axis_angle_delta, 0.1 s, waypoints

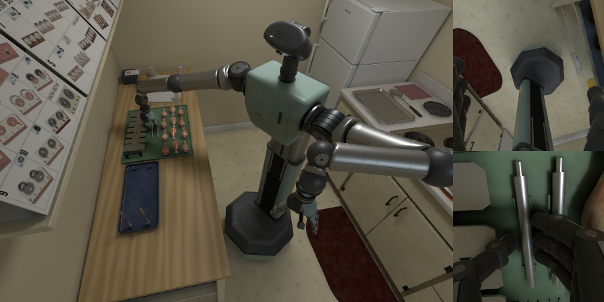R 363 -751 24, -5 3 -100, -85 52 6, 16, tips 0 -21 144, 23 12 147, 0 13 146, -23 13 146. L 354 340 332, 0 0 -100, 48 -88 0, 126, tips 0 76 145, 23 -74 147, 0 -74 147, -23 -74 147. Base. Camera 800 462 1106, -46 -49 -74, -74 67 1

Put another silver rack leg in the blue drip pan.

right position: 0.1 0.1 -0.2; rotation: -0.21 0.59 0.78 0.3; gripper: 1.8; thumb: 0.0 -1.5 0.3; index: 0.0 -1.4 -0.6; middle: 0.0 -1.5 -0.6; ring: 0.0 -1.4 -0.6
left position: 0.1 0.0 0.0; rotation: 0.15 0.17 -0.97 0.7
base: 0.0 0.0 0.0
